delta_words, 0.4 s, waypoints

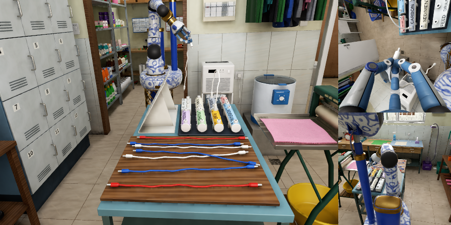R 125 127 1547, 65 75 -16, -52 59 62, 0, tips 0 -9 148, 2 1 145, -7 6 148. Base. Camera 1345, -1 37 93, 100 4 0

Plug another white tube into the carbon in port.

R away 1 tipaway 0 open 3t500514492i488493491m517488489 B506517500
